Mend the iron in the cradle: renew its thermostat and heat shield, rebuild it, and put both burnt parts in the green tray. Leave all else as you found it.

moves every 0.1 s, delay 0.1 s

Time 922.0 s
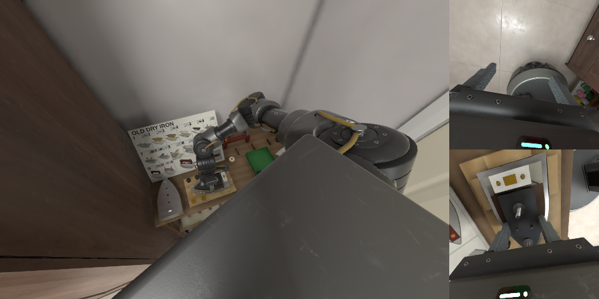C555 R482695333500600500534500406057e528595359 L431763139500600500468500595110e442644182 E460555

hold
R500493500
R500487500
R499480500
R499475500e499484508
R500473500e499483508
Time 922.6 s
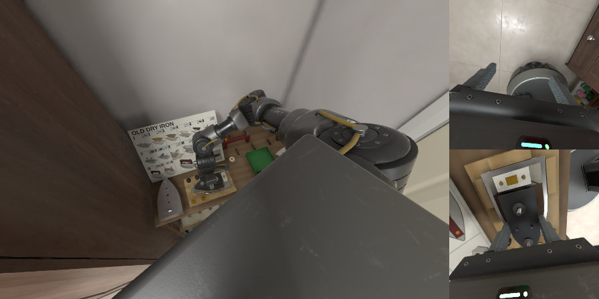C555 R482690333500600500534500406057e528592361 L432763139500600500468500595110e442644182 E460555

R500475500e500485507
R502478500e501487506
R503480501500499500500e503488506
R507484502500494500500e507488507
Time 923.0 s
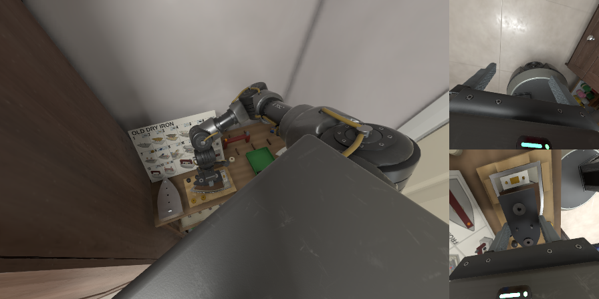C555 R482681333500600500534500406057e529586363 L432763139500600500468500595110e442644182 E460555

R512488504500488500500e511490506
R518492505500483500500e517491507
R522494507500480500500e521491507
R526497509500479500500e525492506
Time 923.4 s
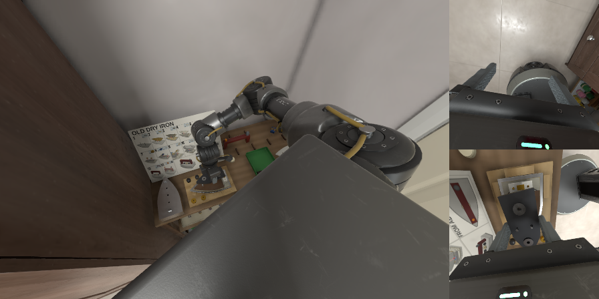C555 R487678335500600500550500413057e535583366 L432763139500600500468500595110e442644182 E460555

R529499510500479500500e529492506
R530501510500480500500e531494504
R532503511500479500500e532494503
R531505511500479500500
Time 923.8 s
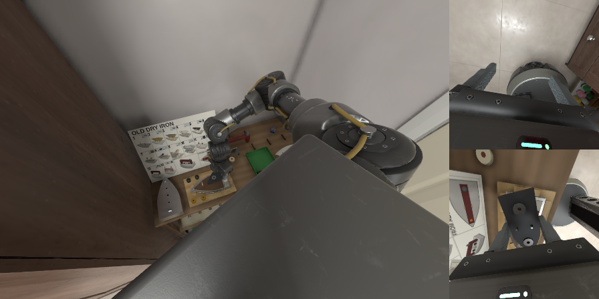C555 R498678339500600500573500431057e546581367 L432763139500600500468500595110e442644182 E460555

R531507510500479500500
R530508510500480500500
R530510510500479500500
R529512509500479500500
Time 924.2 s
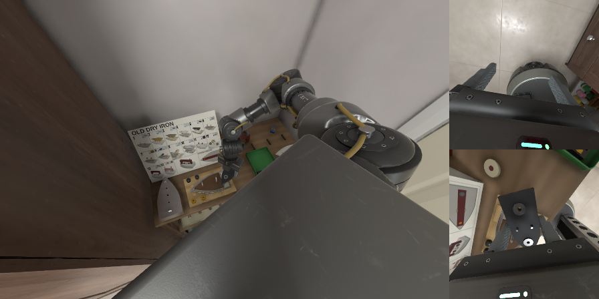C555 R510682343500600500589500455057e559580367 L431763139500600500468500595110e442644182 E460555

R527514508500479500500
R523514508501479500500
R520516507501479500500
R516516505500479500500
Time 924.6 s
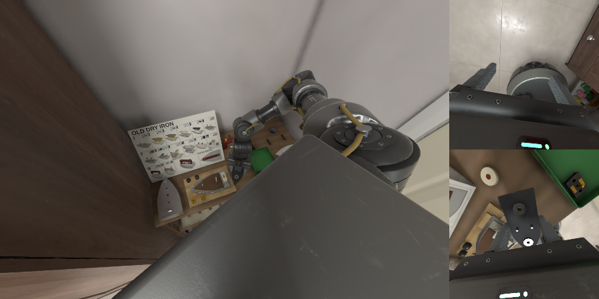C555 R520688346500600500598500482057e567581365 L431763139500600500468500595110e442644182 E460555

R513516504500481500500e504503498
R509516503500485500500
R505515502500490500500
R503515501
